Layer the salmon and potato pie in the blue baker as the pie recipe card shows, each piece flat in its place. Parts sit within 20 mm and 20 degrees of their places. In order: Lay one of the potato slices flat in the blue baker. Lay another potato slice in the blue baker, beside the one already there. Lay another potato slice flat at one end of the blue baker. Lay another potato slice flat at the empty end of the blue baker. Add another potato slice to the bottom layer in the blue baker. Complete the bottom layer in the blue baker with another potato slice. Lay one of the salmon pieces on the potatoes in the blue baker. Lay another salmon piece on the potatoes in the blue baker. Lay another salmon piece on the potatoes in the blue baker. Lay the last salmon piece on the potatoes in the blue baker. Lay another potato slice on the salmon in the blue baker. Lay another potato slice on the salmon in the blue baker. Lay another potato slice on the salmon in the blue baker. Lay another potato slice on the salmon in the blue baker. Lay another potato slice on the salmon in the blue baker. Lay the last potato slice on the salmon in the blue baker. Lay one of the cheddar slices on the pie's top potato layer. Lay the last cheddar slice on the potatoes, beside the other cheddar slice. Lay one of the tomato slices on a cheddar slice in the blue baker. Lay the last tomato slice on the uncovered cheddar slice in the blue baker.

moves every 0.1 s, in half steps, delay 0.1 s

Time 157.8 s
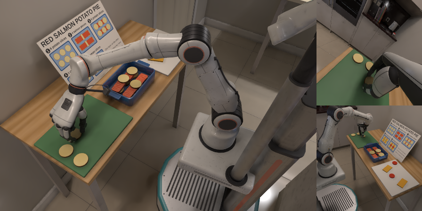C551 R417712384500600498450499413015t521540677i522593678m508562605r486557594l470555584e526614406

R412500552
R418500550
R437500540
R458498528t500498500i498501500
R479498514t500491499i498508499
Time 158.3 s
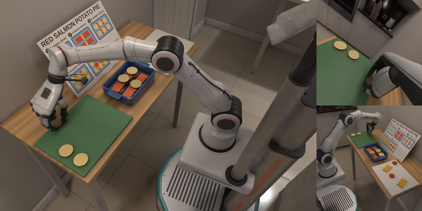C551 R396713396500600498450499413016t521540677i521593678m509562605r486557594l469555584e508630412

Rt500486499i498515499
Rt500485500i500514500
Rt500488500i501508500
Rt500496500
Rt500501500
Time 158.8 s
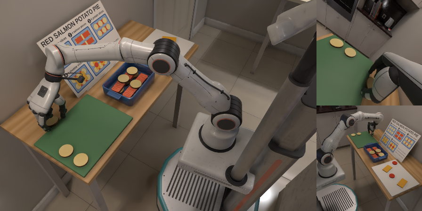C551 R393713398499600499450498414040t521524676i521608678m509562606r486557594l470555584e506632413

hold
R502498502
R498498504
R496498504
R495496507
R491496507
